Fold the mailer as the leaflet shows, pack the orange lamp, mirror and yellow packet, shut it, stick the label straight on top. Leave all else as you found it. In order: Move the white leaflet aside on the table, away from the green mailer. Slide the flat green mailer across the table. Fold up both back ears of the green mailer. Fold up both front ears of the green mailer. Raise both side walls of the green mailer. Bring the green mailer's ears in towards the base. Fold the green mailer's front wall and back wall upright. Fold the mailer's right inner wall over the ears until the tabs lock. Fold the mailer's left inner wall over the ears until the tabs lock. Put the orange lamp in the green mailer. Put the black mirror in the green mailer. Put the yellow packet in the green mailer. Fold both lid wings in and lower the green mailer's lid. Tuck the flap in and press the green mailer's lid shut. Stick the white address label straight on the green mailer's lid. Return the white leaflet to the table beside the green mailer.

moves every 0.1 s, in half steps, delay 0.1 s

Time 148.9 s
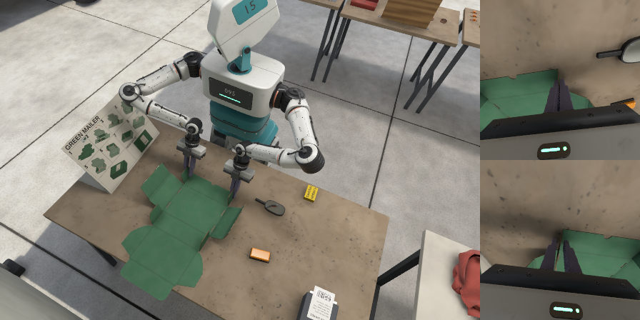C552 R450795456484594470587500451008e393712502 L504795426484594470587499451002e568697407

L502500500500500500500
hold
hold
hold
R495496494514500495500 L501496492513500491500
R491490489529500487500 L499490486528500481500
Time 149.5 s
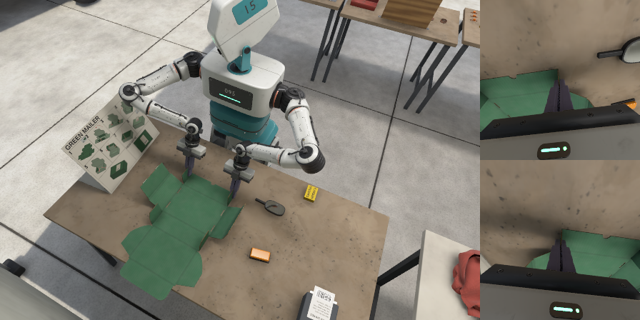C552 R450795456484594470587499451002e393712502 L504795426483594470587500451002e569697407

R486486485544502479500 L496486480542500474500e504486502
R486484483553502472500 L494484479551500469500e488504499
R484486482557500470500 L494486479555498466500
R484490482559500470500 L492488477555498466500
R486494483555500472500 L492494479551500469500
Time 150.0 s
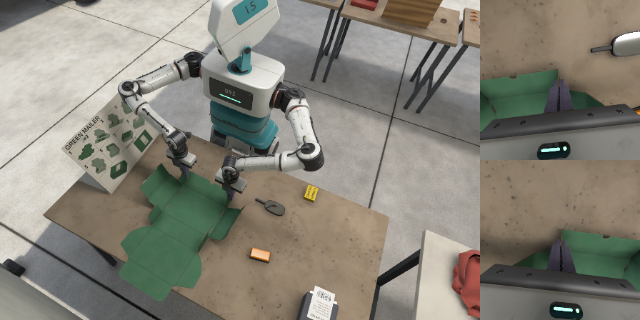C552 R447790451509599514587499451002e396709497 L501791421508599514587500451002e563696407

R486500483550500475500 L492498479546500473500
R493504493525498487532 L497504488523500486532
R501512508487498509500 L506510503484500506500
R506516518460500524500e455470547 L511514513458500520500
R510514521451500529500 L514518515449500527500
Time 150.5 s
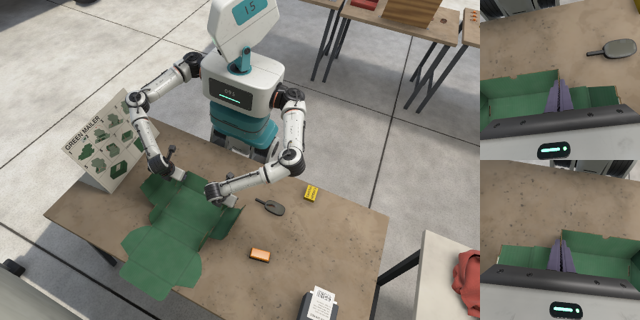C552 R446790450517593531587500451021e398710495 L500789419517594531587500451002e560698407

R512506515452500527500 L512514517452500527500
R509496509471500513500 L503496514472500517500
R504474504488500503500 L499472506490500505500
R502426502492500505500 L500426502492500503500e521452508
R498392496489500507524 L500394496490500505524e529436513
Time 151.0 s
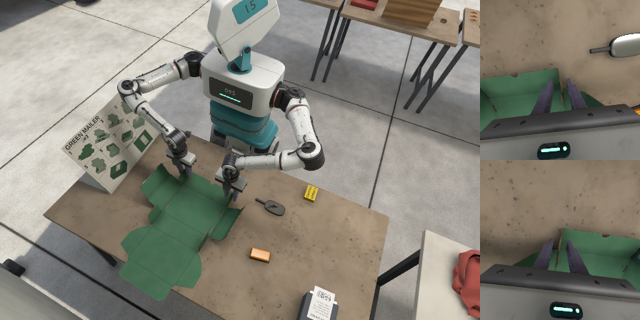C552 R448787452502600503587499451034e393703501 L502787422502600503587500452034e570688408

R474426458 L478426458492500505500e507464507
R449480415 L453478412e474502497
R437506392502500500500 L442506389e453516493
R437506390 L442506389500502500500e447514495
R439504394 L443504391
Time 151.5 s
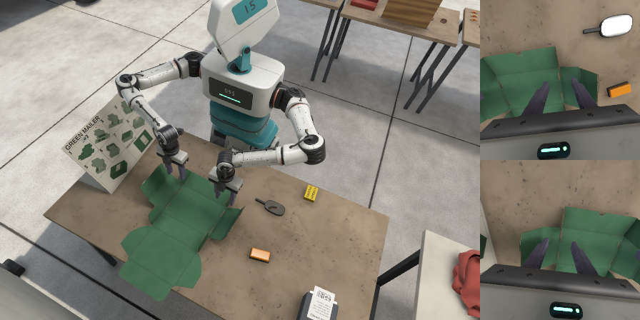C552 R439774437500600499587500451058e395698498 L494775406499600498588500452058e566685408

R439506394496500502500 L441504391
R439508396 L443506393
R444510403e559508446 L448510401496500502500
R458542424 L458542424
R472578447496498502474 L471580449496500500474
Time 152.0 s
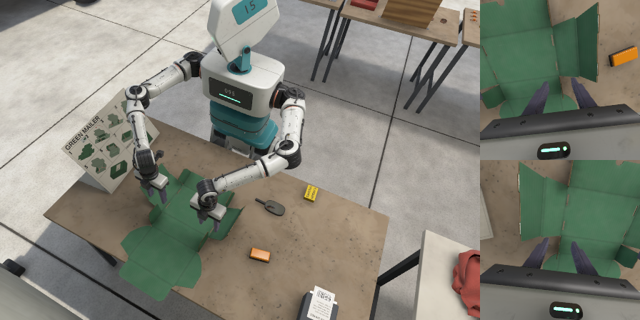C552 R421776407499600498587500450058e411703481 L477776376498600498587500451058e543696410

R487594469 L481594472e451556515
R499584486498500500460 L487582491498500500460
R506552495498500500460 L494550501498500500460
R502520498498500502477 L498518500498500500460
L498502500498500502462
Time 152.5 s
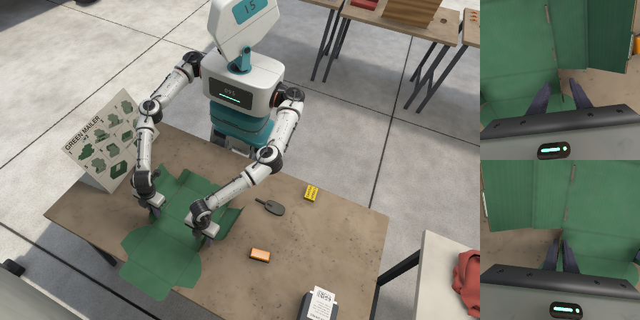C552 R419795402499600497587499451003e418712477 L474795371499600497587500451038e535706413

hold
hold
hold
hold
R498498502489500507500 L504496498486500505500
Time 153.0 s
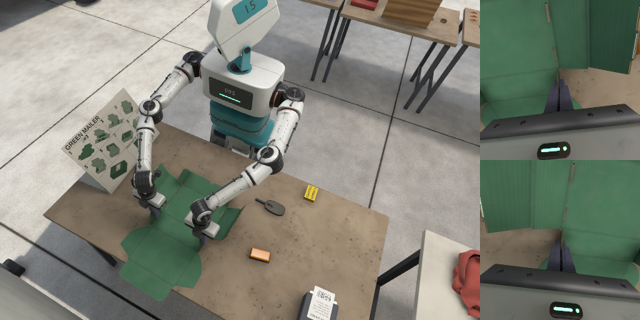C552 R420795401499600496587499451002e418712477 L473795371498600497587501451002e535706412

R499494506477500514500 L506492501475500511500
R501490512468500519500 L509490505467500515500
R501490514464500522500e437470551 L511488509462500520500
R504488516460500524500 L513486511458500522500
R504490520458502524500 L514488515456500523500e544470496
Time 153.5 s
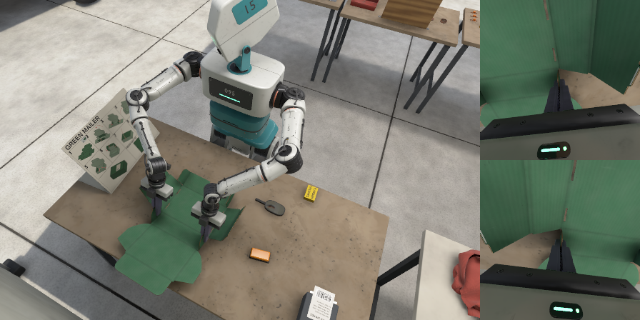C552 R421792403482593467587500451002e402706490 L475792373481592467587500451002e553696408

R504492522456502527500 L514490515454500523500e534492497
R504492522454502527500 L514492517454500525500e534520497
R504494522452500527500e489520515 L514494517452500525500e532550497
R499498512473500515532e495530513 L507498509473500513532e520544496
R489500493514502495500e495520511 L499500490513498491500e502500500
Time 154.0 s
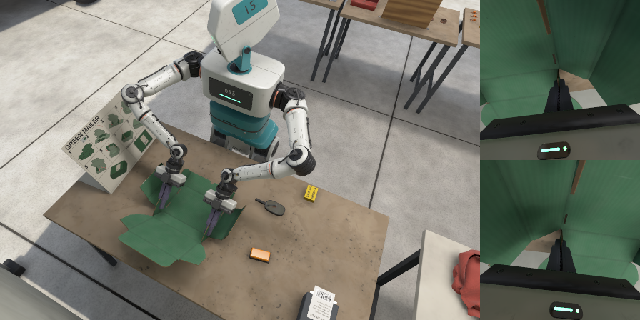C552 R424790408466570437588499452002e397708496 L477790378465569437587500451002e561700407

R484508484544502479500e512466479 L494508477542498474500e488484499
R484512480551502473500 L489510475551500471500e478504500
R496500482540500478500 L489502489540502480500e476516500
R506490497519500488500 L496494504519502492500e490506499
R510458515507500493500 L504458516508500495500
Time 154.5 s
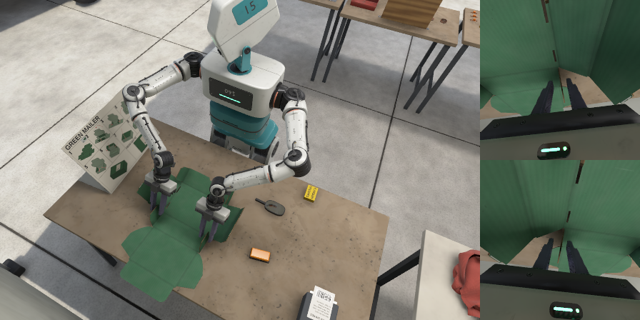C552 R421791404480591464587500451034e400704491 L475791374480591464587500451034e558701407

R513408527509500493500 L515408527509500493500
R531396545512486497536 L510402537509522493536
R553428569509460505500e477452532 L496444545506562495500
R565456584507442509500e474458541 L487480550504590496500
R569464587505436512500e476466541 L483490552502600496500
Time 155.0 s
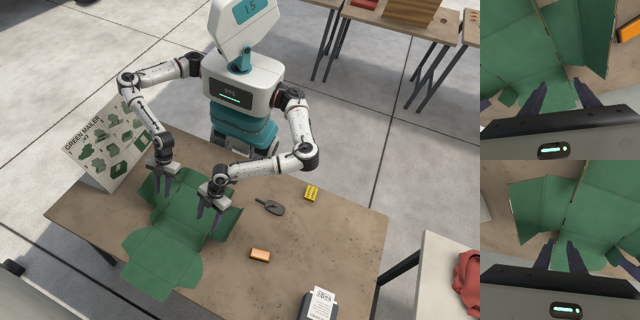C552 R432770419488594467597504475034e395691499 L476774384474594479562499421070e566693407

R571466589505436512500e482470536 L483490552500600496500
R573464589505436512500e487472529 L485492552500600498500
R579472582505432512500e496476517 L487504552502600498500
R591482567505428512500e509478493 L491518549500600498500
R603498546505428512500e526486463 L492550541500582498500
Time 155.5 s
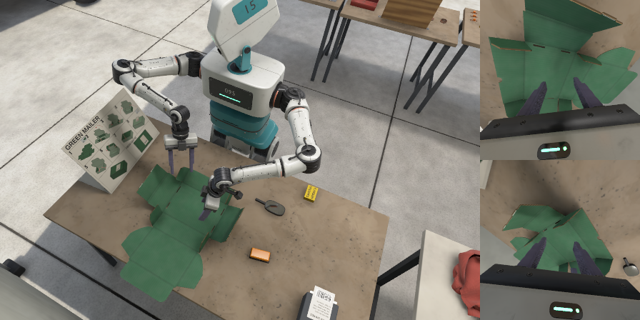C552 R453762441498594466592515537070e393684504 L472774399470595508472499404070e565698407

R613516521505432512500e546496435 L496590522500548498500
R617530504505434510500e560506421 L499608508500520500500
R616534496505436510500 L500596500
R588546495503452508500 L500572500
R540568496500476504500 L502554500498500500500
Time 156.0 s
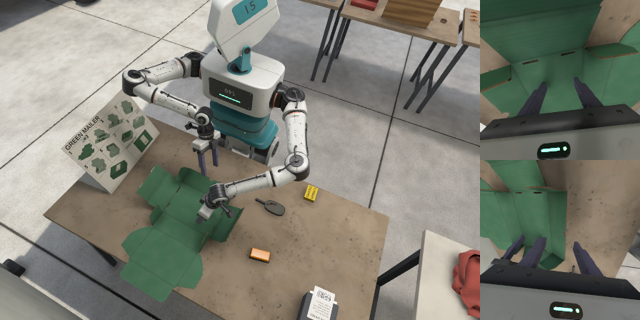C552 R481768443507595471556520580070e406685488 L471796402473595515451500413070e560709407

R506584495 L500534500
R495584494 L498514500
R495564492
R496530496e502512498
hold
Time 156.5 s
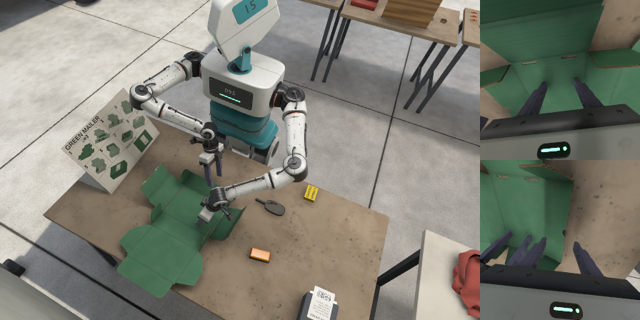C552 R483787442507596472551521583070e410697482 L472800402473595515451500413070e559713408

hold
hold
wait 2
R498500496
hold
hold
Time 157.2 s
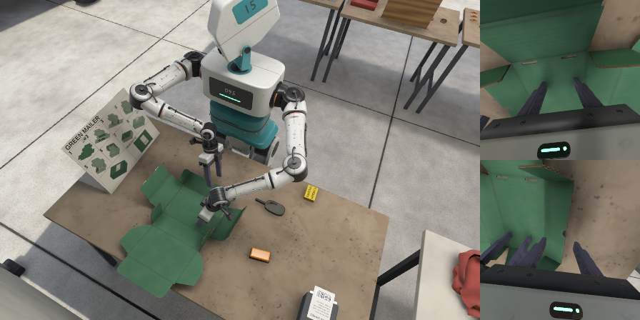C552 R483787441508596471552521583070e410696482 L472800402473595515451500413070e559712408

hold
R501534488
R500562478
R498554478
R494526482500502498500
R490508481
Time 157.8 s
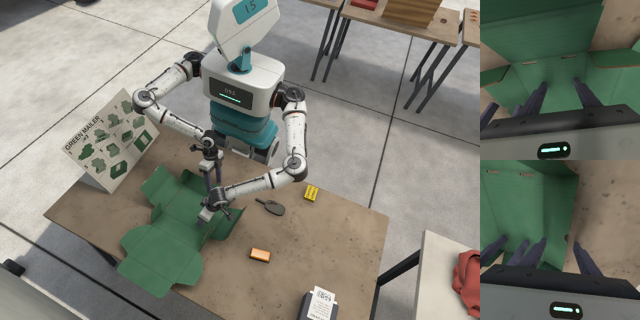C552 R482797437507596472552521583070e412703480 L472800402473595515451500413070e559712408

R485496475
R485482475
R488470479502500500490
R485466475504500500500
R485470473508498495469
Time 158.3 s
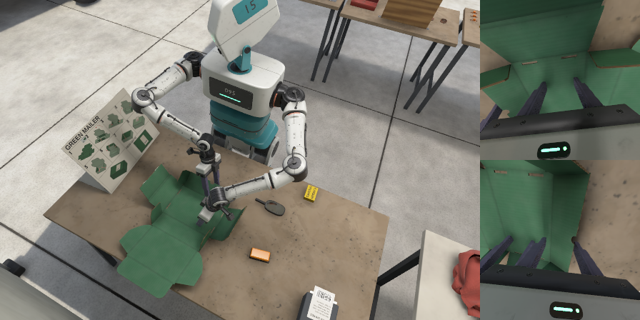C552 R480793433509596473552519583071e411700481 L471800402473595515451500413070e559713408

R485476471511498493500
R483484470513498493479
R485496471515498492500 L502514504
R485506475517496490476
R493508489511498493500e505506493
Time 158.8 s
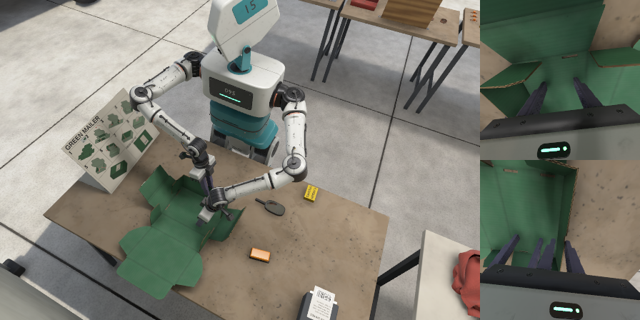C552 R477788427515598485550506586024e410700482 L471800401473595515451500413070e559713408

R500506500e504498498
hold
R503508506
R502512504
R502514504
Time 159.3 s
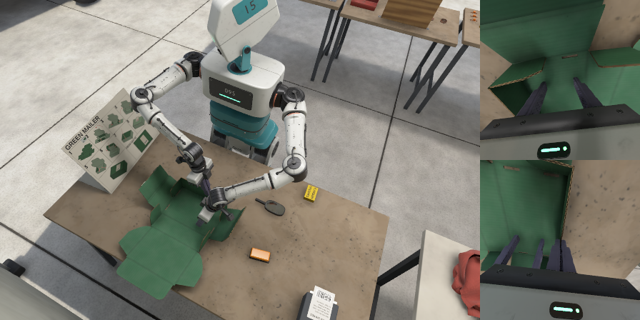C552 R476789426518598488549501587003e411701482 L471800401473595515451500413070e559713408

hold
hold
L505466493500500498526
L510418483498498496500e516452494
L515386470493498493500e509430493
R503516506 L523390466492500485500e500432498
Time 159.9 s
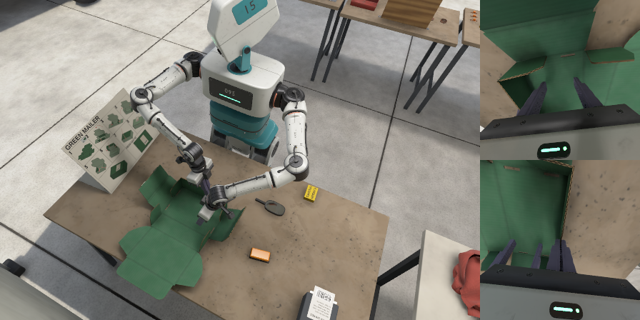C552 R476789426518598488549501587003e411701482 L473789399475596513452500412070e561704407

L523412445490500479500e478444502
L518438422488500477500e454456505
L507484407487500475500e425484510
L496524400488500479500e407514514
L494566420490500485500e419540516
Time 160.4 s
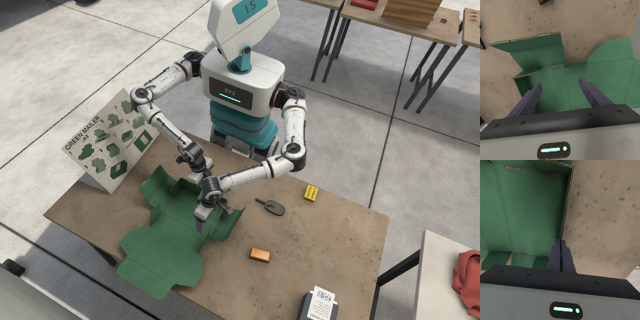C552 R476789426518598488549502587003e411700482 L477773380494600503452500412096e546697409

L497590450493500491500e439552516
L502574484e475538507
L507538507
L512506517
L512490521
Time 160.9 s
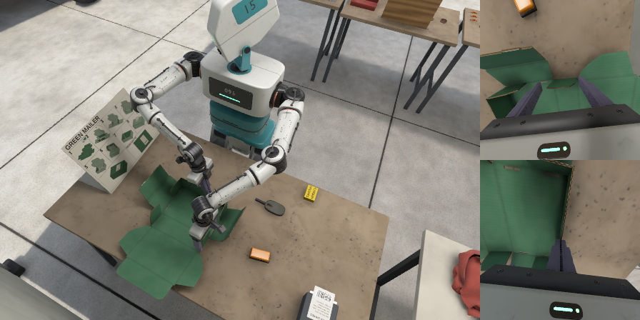C552 R476789426518598488549502587003e411700482 L477788373500600499452500413096e541703410

L513482525
L515478533
L520478538
L520484542
L523490548
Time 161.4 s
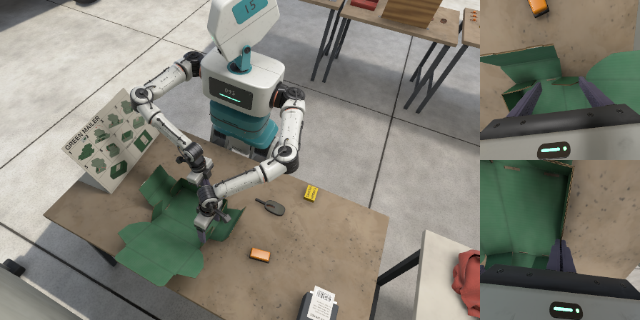C552 R476789426518598488549502587003e411700482 L481781381499600498452498412096e552698408

L525498552e532482497
L528506553
L528514553
L525520548
L520524536
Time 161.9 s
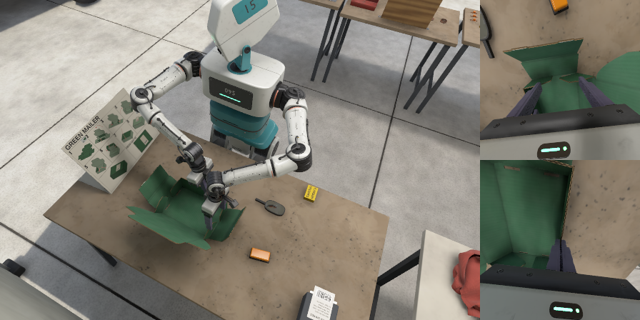C552 R476789426518598488549502587003e411700482 L488781394499600497452497413096e561695407

L512526521
L505528510506500497484
L502526502
hold
hold
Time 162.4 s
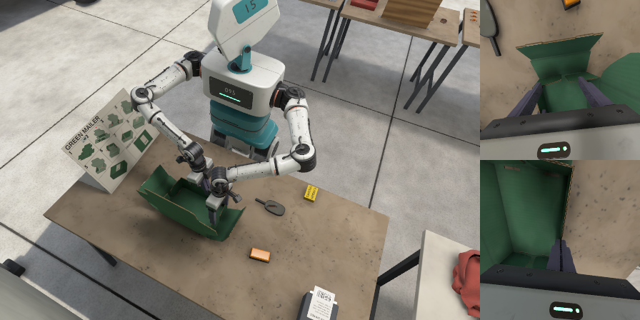C552 R476789426518598487549502587003e411700482 L489783398498600498452497412094e562696407

hold
hold
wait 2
R503516506504500500527
hold
hold
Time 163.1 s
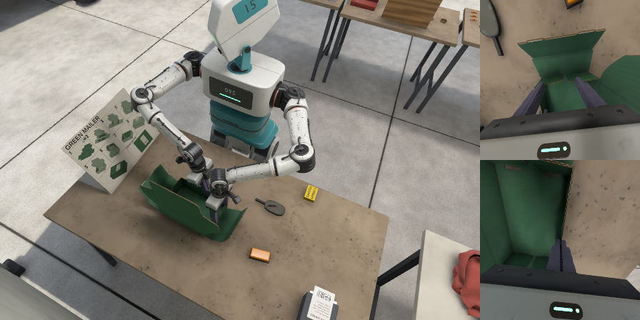C552 R476789425518598488549501587003e411701482 L490783399500600500452500413080e562696407

hold
hold
hold
R494476501500504500500
R486426501502508500500
